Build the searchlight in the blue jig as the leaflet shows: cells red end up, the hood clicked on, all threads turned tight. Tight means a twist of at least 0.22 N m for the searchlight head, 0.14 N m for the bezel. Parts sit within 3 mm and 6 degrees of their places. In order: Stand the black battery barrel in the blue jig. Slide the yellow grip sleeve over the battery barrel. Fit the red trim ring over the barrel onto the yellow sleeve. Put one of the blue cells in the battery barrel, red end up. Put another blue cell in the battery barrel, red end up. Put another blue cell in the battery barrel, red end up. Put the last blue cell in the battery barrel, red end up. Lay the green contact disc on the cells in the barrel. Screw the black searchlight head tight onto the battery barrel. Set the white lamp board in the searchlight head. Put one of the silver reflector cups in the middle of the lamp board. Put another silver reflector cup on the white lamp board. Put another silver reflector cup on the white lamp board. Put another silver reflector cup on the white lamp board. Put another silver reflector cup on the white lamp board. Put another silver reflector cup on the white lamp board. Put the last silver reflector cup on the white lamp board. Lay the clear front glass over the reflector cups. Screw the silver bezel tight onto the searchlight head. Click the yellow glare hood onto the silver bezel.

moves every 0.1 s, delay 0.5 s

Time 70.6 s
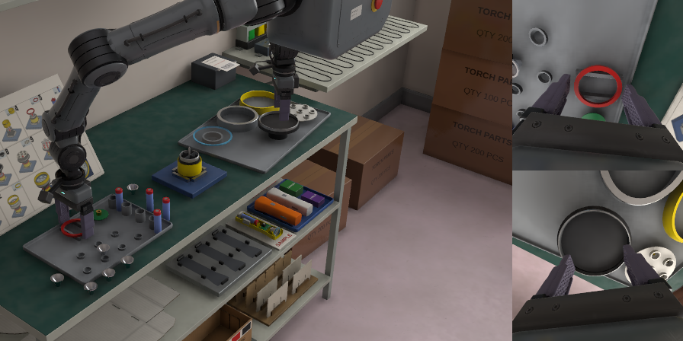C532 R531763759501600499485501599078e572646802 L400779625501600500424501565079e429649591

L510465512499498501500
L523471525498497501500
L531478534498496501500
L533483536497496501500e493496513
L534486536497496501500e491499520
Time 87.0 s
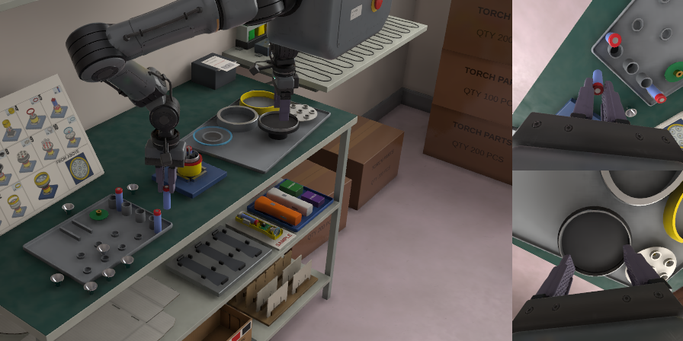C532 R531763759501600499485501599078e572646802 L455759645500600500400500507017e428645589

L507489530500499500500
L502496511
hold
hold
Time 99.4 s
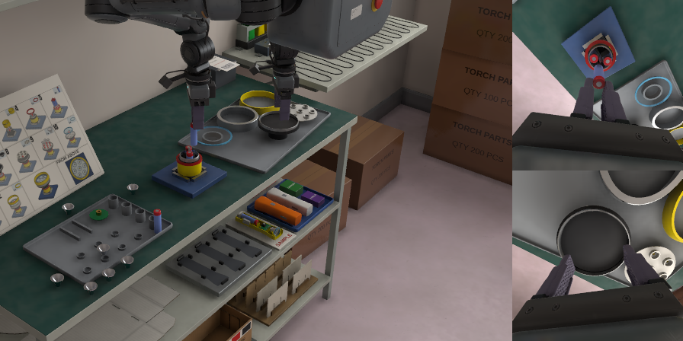C532 R531763759501600499485501599078e572646802 L472741693500600500482500598017e425638646

L500517499
L500518500500500501500
L499515500
L500514500
L500514500
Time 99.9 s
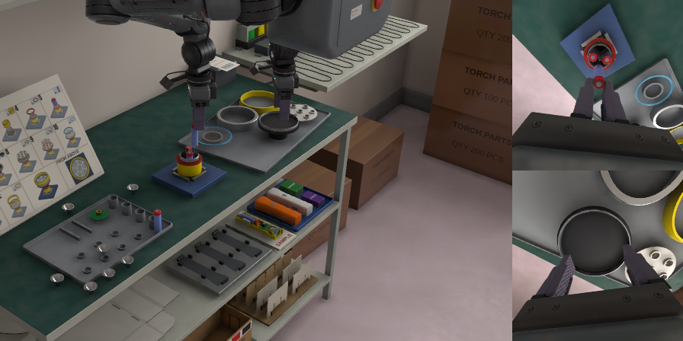C532 R531763759501600499485501599078e572646802 L472741693500600500483500599017e426639646

L500519500e504509503
L500523500
L500521500
L500516499
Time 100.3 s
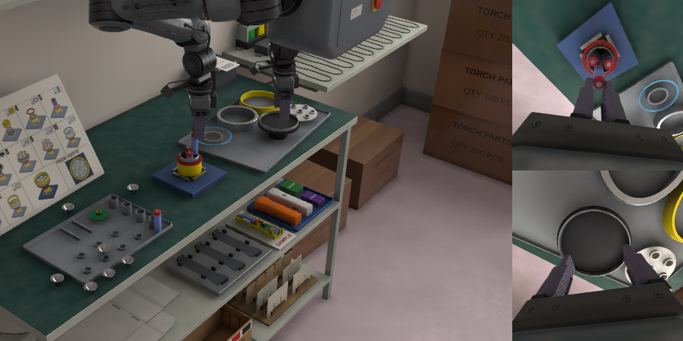C532 R531763759501600499485501599078e572646802 L472748693499600500483500599017e427644647

L500508500500500500500
L500502500
hold
hold
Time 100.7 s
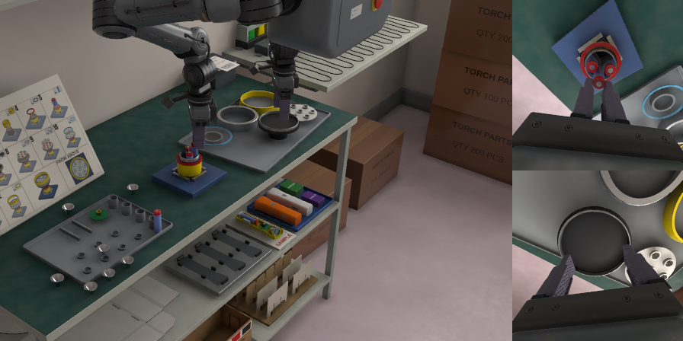C532 R531763759501600499485501599078e572646802 L472757693499600500483500599017e429648648

L500501500500500500510
L500501500500500500505
hold
hold
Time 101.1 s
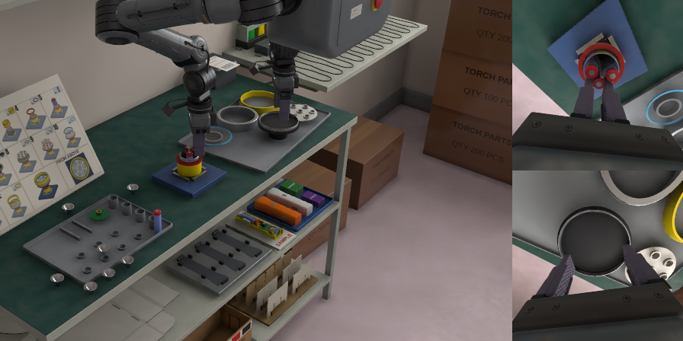C532 R531763759501600499485501599078e572646802 L472761693499600500483500599017e430651648

hold
hold
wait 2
L500483500
L499467498
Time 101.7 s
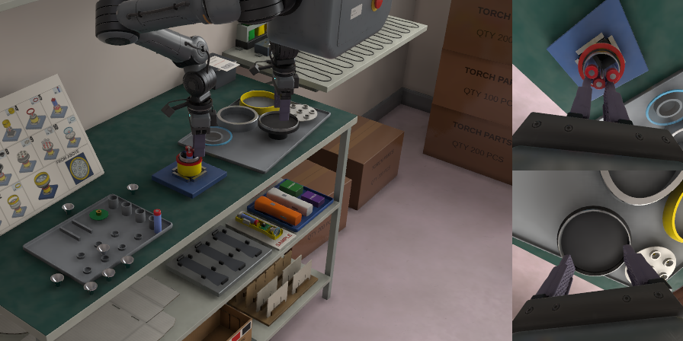C532 R531763759501600499485501599078e572646802 L472761693499600500483500599022e430651648

L495461488
L491463474500500500512e486472475
L487474460
L484488451499500499500
L484498447
L483504448
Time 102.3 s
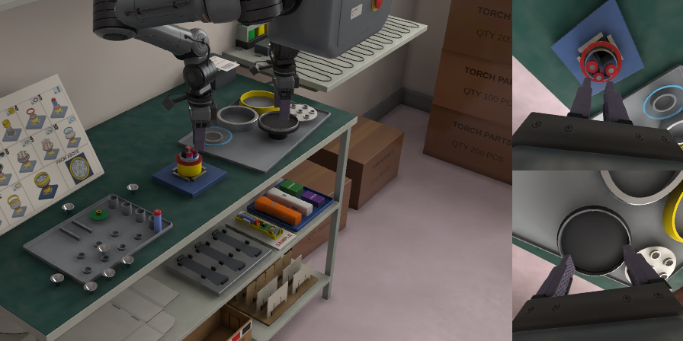C532 R531763759501600499485501599078e572646802 L472754692499600500483499599022e428647647

L483508449
L483511448e511502431
L483514449e517503431
L484517449e525506433
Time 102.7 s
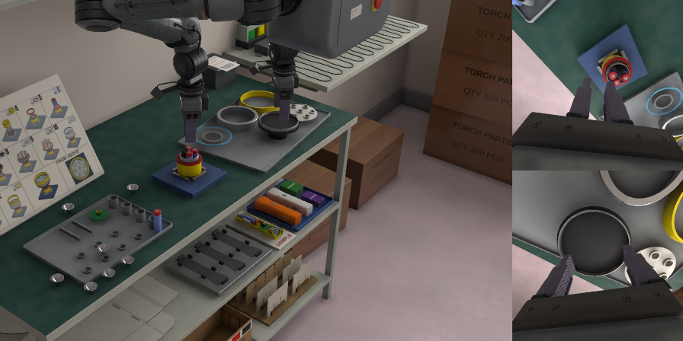C532 R531763759501600499485501599078e572646802 L466743677499600500483500599030e422637630

L484520451
L485523454500500500500
L488523465e520502469
L492521477e513506483
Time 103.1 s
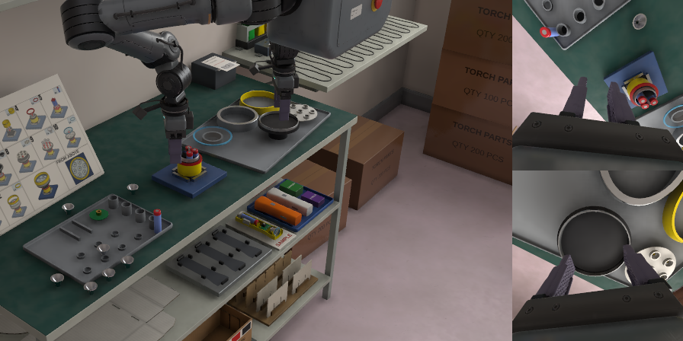C532 R531763759501600499485501599078e572646802 L458745654500600500483500599034e423637602

L496513490
hold
hold
L500500500
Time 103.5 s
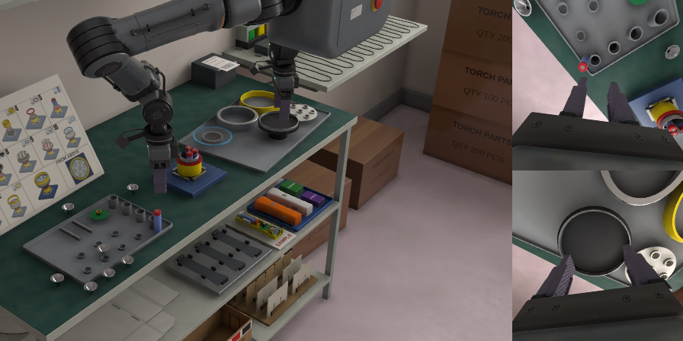C532 R531763759501600499485501599078e572646802 L451754633500600500483500599034e433638576

L500501500500500500496
L500508500
L500516500
L500517500
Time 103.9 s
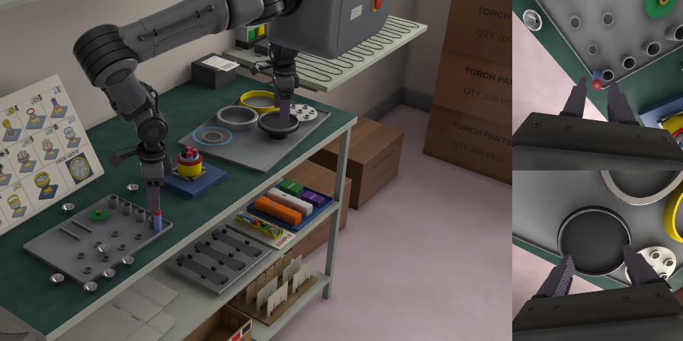C532 R531763759501600499485501599078e572646802 L449760627500600500483500599034e436639572

L500514500
L500508500
hold
hold
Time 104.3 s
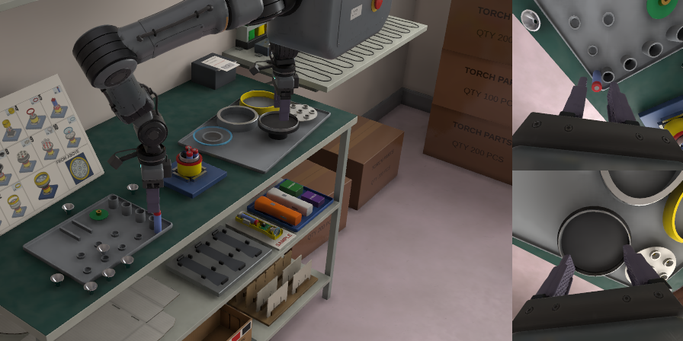C532 R531763759501600499485501599078e572646802 L448762627500600500483500599034e436640572

L500500500500500500484
hold
hold
hold
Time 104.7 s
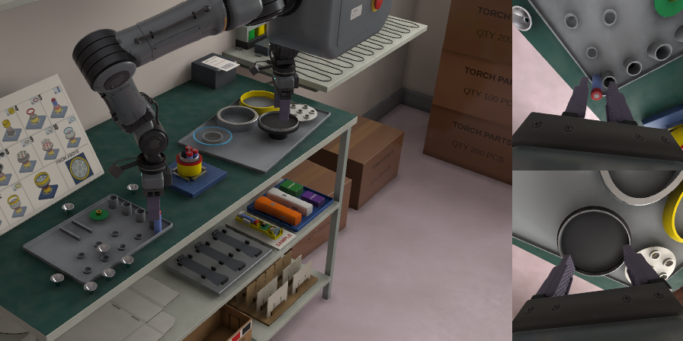C532 R531763759501600499485501599078e572646802 L449767627500600500483500599030e435643575

hold
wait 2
L500500500500500500496
hold
hold
